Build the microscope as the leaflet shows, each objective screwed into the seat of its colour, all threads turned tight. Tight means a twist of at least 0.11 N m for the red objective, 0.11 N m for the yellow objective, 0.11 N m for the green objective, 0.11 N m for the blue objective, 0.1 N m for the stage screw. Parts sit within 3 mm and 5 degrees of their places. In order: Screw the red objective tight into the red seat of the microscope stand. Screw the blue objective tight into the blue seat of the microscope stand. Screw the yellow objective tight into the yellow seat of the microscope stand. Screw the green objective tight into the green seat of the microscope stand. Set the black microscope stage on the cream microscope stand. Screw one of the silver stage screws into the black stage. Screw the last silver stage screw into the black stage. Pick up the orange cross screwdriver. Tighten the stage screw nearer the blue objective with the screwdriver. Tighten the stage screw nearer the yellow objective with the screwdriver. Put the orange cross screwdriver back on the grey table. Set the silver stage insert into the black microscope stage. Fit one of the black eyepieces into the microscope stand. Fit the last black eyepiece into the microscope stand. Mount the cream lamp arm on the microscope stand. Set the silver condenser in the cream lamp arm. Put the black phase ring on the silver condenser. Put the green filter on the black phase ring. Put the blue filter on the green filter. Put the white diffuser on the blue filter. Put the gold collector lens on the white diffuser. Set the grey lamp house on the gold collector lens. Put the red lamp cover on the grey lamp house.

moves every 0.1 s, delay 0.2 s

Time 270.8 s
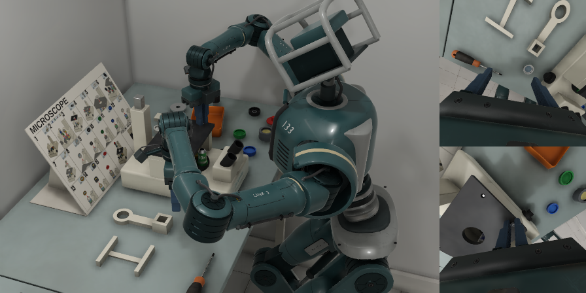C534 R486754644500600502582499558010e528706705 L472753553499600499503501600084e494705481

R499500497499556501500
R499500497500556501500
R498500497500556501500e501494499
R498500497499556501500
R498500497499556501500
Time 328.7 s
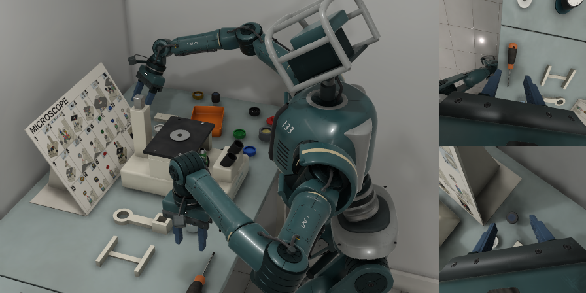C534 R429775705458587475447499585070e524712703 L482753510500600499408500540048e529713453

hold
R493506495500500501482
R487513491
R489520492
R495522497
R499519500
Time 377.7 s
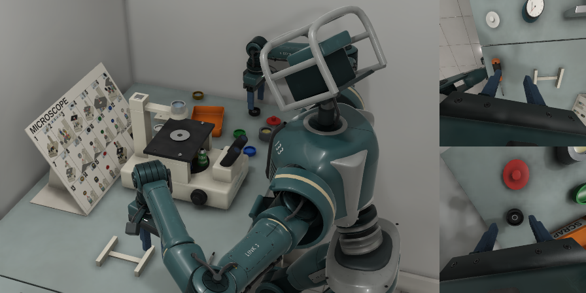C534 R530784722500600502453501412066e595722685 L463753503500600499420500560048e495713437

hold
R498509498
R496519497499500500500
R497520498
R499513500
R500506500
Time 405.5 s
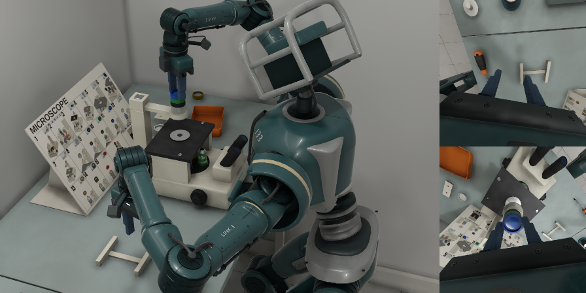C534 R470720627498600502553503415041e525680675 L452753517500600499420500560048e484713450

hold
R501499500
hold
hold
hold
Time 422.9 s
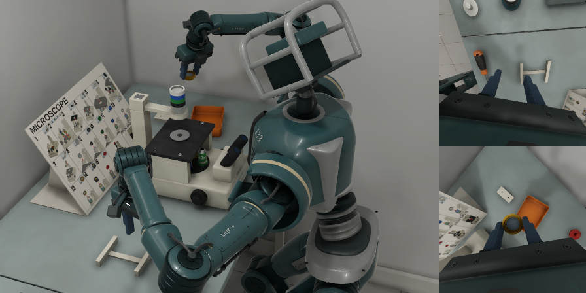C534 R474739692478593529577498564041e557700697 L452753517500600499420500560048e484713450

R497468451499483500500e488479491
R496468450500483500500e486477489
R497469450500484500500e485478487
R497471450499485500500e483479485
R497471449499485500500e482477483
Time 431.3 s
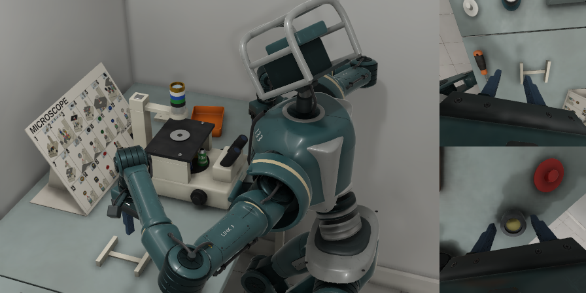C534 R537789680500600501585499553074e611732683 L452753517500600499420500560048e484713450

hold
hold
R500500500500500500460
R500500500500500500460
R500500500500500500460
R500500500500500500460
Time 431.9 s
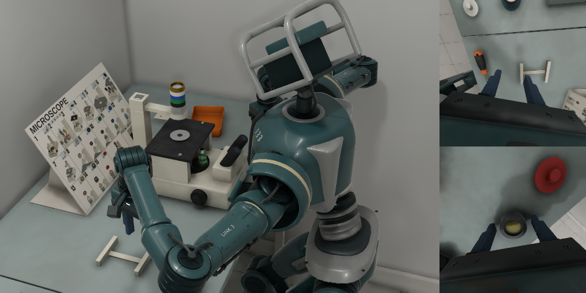C534 R537790680500600501585499553071e611732683 L452753517500600499420500560048e484713450

R500500500500500500460
R500500500500500500490
R500500500500500500490
R500500500500500500490
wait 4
R498486499e499503501
R495470496500499500500e495503504
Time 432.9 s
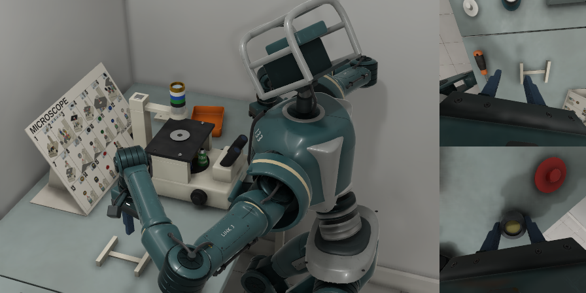C534 R537790680500600501585499553050e611732683 L452753517500600499420500560048e484713450

R488458490500497500500e484499512
R481452485500495500500
R476451481500494500500
R474453479500494500500
R473454477500493500500
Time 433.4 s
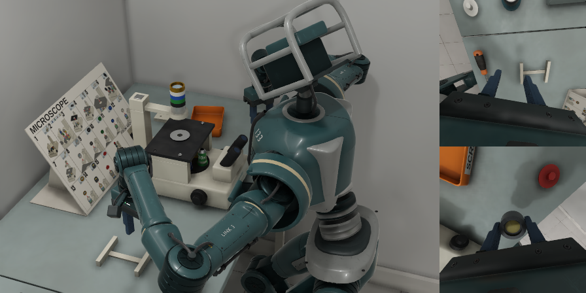C534 R531772676500600502582499557050e605731688 L452753517500600499420500560048e484713450

R472456477499493500500
R470456476499492500500
R470457476500492501500
R469457475500492501500e454460502
R469458475499492500500
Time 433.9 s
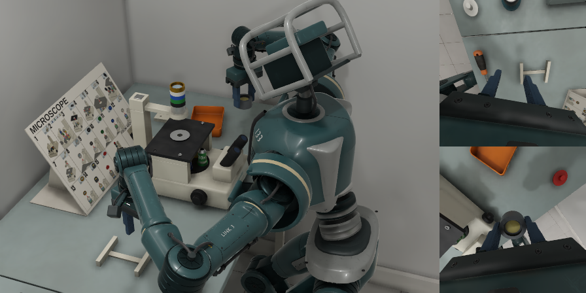C534 R516748664500600502574499567050e581717698 L452753517500600499420500560048e484713450

R469459474500491500500
R468460473500491501500
R468460473500491501500
R468461474499492500500
R467463473499492500500e466465475
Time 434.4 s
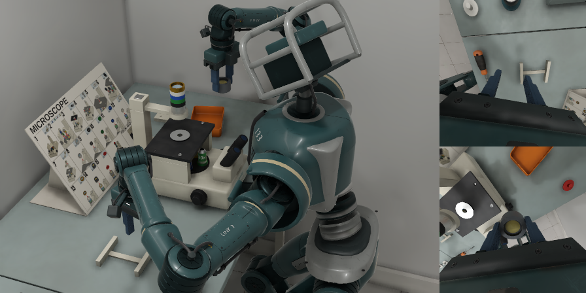C534 R499726651499600502563499577050e556697696 L452753517500600499420500560048e484713450

R466464472500493501500e471461470
R465465471500493501500e474461465
R464467471500494501500e472467463
R466474473500495501500e473476465
R470483476500496500500e478480468
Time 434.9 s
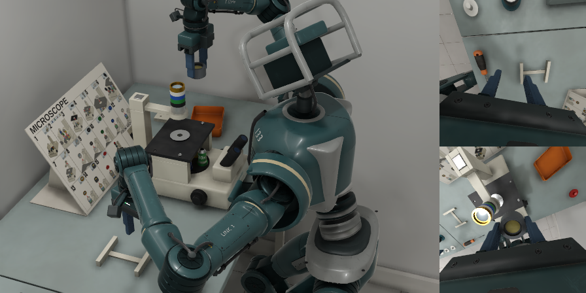C534 R481706636499600502552499585050e538678682 L452753517500600499420500560048e484713450

R479498484500497500500e486489480
R487507490e492498491
R494508496
hold
hold
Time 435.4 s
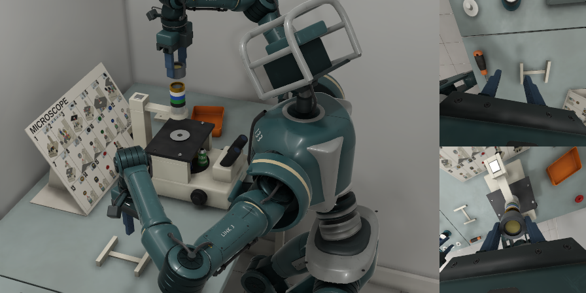C534 R470702627499600502548499588050e528669668 L452753517500600499420500560048e484713450

hold
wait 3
R500505500
R501509500
R501511501
R501510501
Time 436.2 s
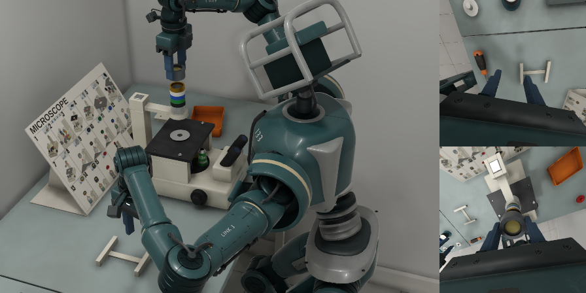C534 R469704627499600502548499588050e528670668 L452753517500600499420500560048e484713450

R500508500
R500507499
R500507500
R500507501
hold
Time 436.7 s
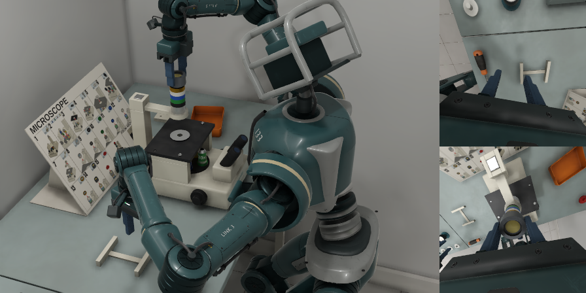C534 R470709627499600502548499588050e528672670 L452753517500600499420500560048e484713450

hold
R499501500500500500513
hold
hold
hold
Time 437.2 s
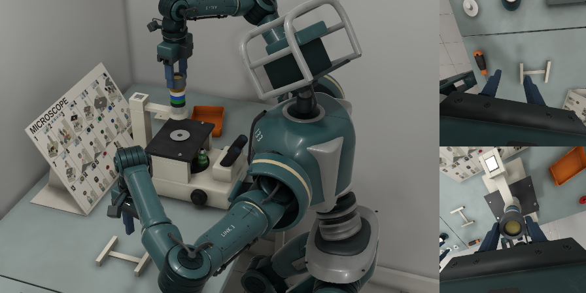C534 R470710627499600502548499588058e528672671 L452753517500600499420500560048e484713450

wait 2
R501488500
R501475500
R501468503500501500500e504488490
R500470509500502500500e506488492
R501478520500504500500e511490497
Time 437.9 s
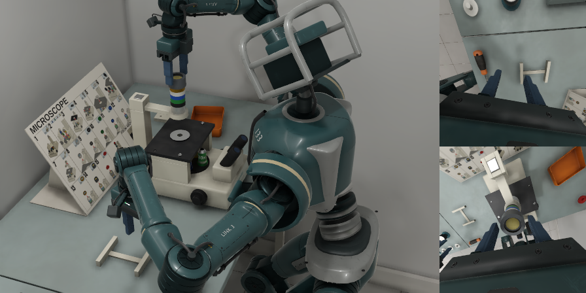C534 R470705627499600502548499588063e528671670 L452753517500600499420500560048e484713450

R501488530500505500500e514495504
R504500541500506500500e517504515
R507511548500508500500e519511524
R510520549500510500500e522516528
R513525546500510500500e523518528
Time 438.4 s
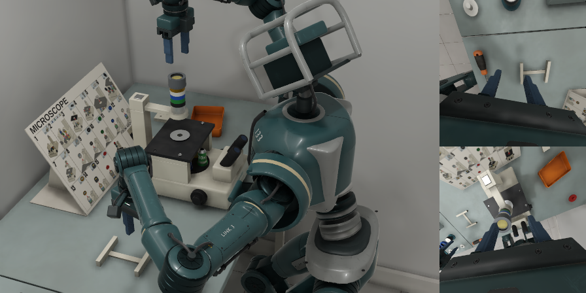C534 R470696639499600502554499584063e533668670 L452753517500600499420500560048e484713450

R516528543501511500500e525520526
R518530542501511500500e526522525
R520532539500512500500e528523523
R522533537500512500500
R524533535500513500500
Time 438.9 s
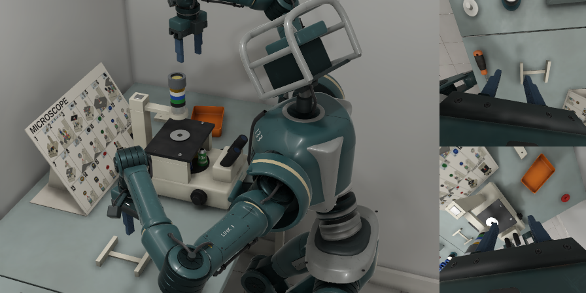C534 R478709664499600502569499572063e546678685 L452753517500600499420500560048e484713450

R525534533500513500500
R527536531500513499500
R529536529501513499500
R531536527501513500500
R532536526500513500500
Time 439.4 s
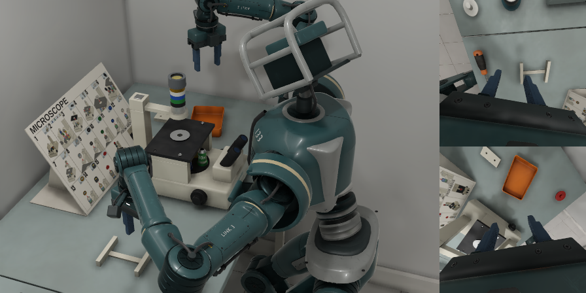C534 R491728682499600501584500554063e562693695 L452753517500600499420500560048e484713450

R533536524500513500500
R535537522500513499500
R536537520500512499500
R536537518500511500500
R537537516500511500500
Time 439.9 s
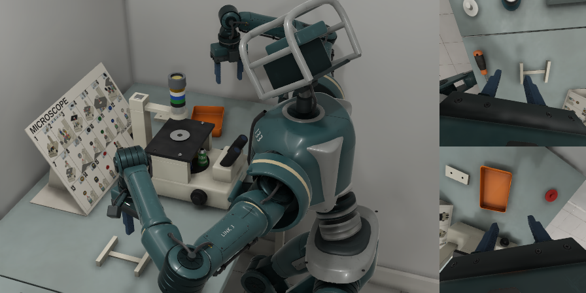C534 R508747695500600502594500533063e580714698 L452753517500600499420500560048e484713450

R538537515500511499500e536530484
R539536513500510499500e538520480
R539535511500509500500e539513477
R538534509500508500500e536512476
R536532507500507499500e531513476
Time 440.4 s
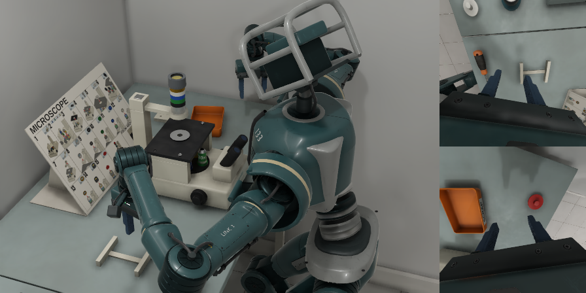C534 R528767703500600501599500514063e599732691 L452753517500600499420500560048e484712450

R527526504500505500500
R516519501500503500500
R507510500
hold
hold
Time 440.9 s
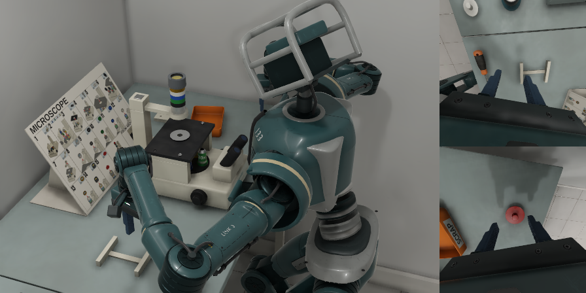C534 R543782706500600501600500503063e613737680 L452753517500600499420500560048e484712450

R500500500
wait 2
R501510500501500500482
R501519499
R501519499
R500513500e500503499
R500507500
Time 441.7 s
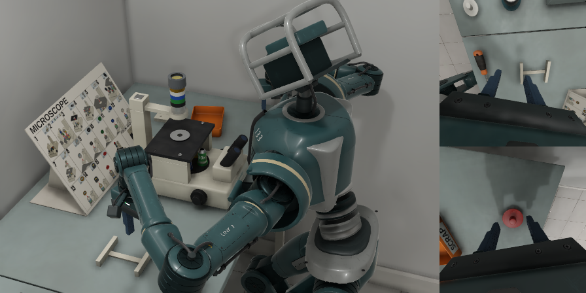C534 R544787705500600502600500503052e615737679 L452753517500600499420500560048e484712450

hold
hold
hold
R500500500500500500460
R500500500500500500460
R500500500500500500460
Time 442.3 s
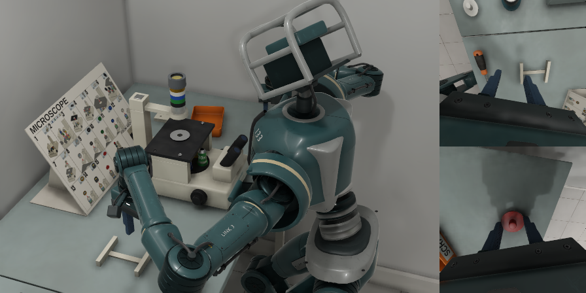C534 R544790705500600502600500503045e615738679 L452753517500600499420500560048e484713450

R500500500500500500465
hold
hold
hold
hold
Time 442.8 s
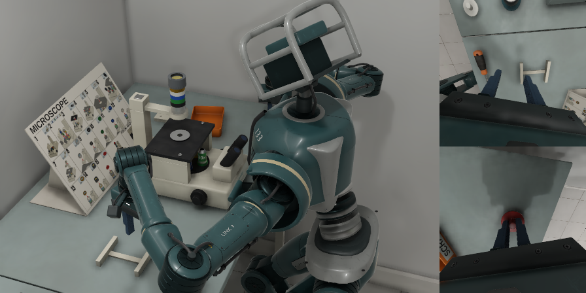C534 R544790705500600502600500503015e615738679 L452753517500600499420500560048e484713450

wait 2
R496489500500499500500
R489478499500498500500
R477470496500496500500
R467467494500494500500e473489523
R461464492500492500500e466485526
R460464491500491500500e464480525
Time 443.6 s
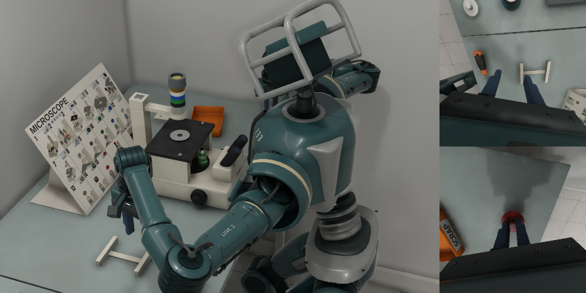C534 R540783705500600502600500506015e611736683 L452753517500600499420500560048e484713450

R460464488500490500500
R461465486500490500500
R461464484499489500500
R462464482499489500500
R464464480500488501500
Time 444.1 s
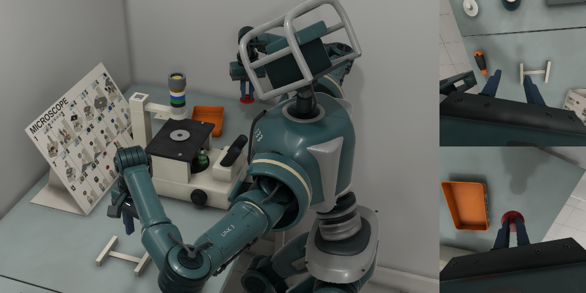C534 R519764699501600502598499522015e592725695 L452753517500600499420500560048e484713450

R465464479500487501500
R466464478500487500500
R467464476500487500500e463469499
R469465473500487500500
R471464472500487501500
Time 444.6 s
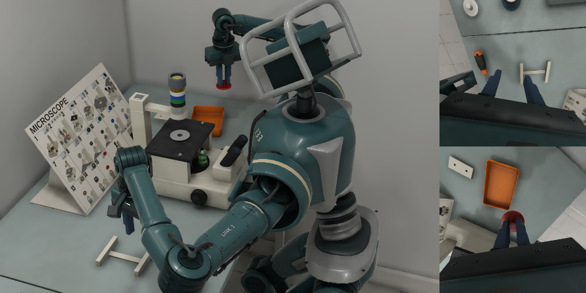C534 R500744689500600502590499543015e571711699 L452753517500600499420500560048e484713450

R473465470500487500500
R474464468500487500500
R475465466500487500500e468472484
R477465465499487501500e473467480
R479466463500488500500e477463475
